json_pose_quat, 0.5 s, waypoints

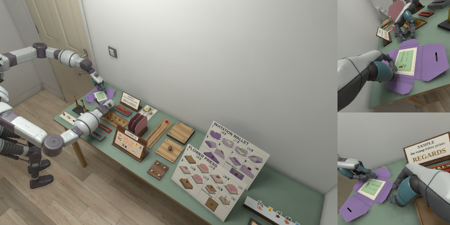R 793 -122 18, -20 73 -65, 98 20 -8, 11, tips 22 35 154, 23 79 154, 9 54 93. L 812 103 11, 1 -2 -100, -60 80 -2, 0, tips 45 -96 117, 39 -136 150, 8 -50 80. Base. Camera 576 -1625 1466, 34 59 -73, 89 -46 4
{"right": {"position": [0.793, -0.122, 0.018], "rotation": [0.346, -0.585, -0.694, -0.236], "gripper": 0.011, "thumb": [0.022, 0.035, 0.154], "index": [0.023, 0.079, 0.154], "middle": [0.009, 0.054, 0.093]}, "left": {"position": [0.812, 0.103, 0.011], "rotation": [0.004, -0.315, 0.949, -0.010], "gripper": 0.000, "thumb": [0.045, -0.096, 0.117], "index": [0.039, -0.136, 0.150], "middle": [0.008, -0.050, 0.080]}, "base": [0.000, 0.000, 0.000]}

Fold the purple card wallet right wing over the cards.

{"right": {"position": [0.795, -0.111, 0.024], "rotation": [0.348, -0.564, -0.718, -0.212], "gripper": 0.013, "thumb": [0.022, 0.035, 0.153], "index": [0.022, 0.084, 0.155], "middle": [0.008, 0.054, 0.093]}, "left": {"position": [0.811, 0.103, 0.007], "rotation": [0.002, -0.313, 0.950, 0.000], "index": [0.041, -0.134, 0.150]}}
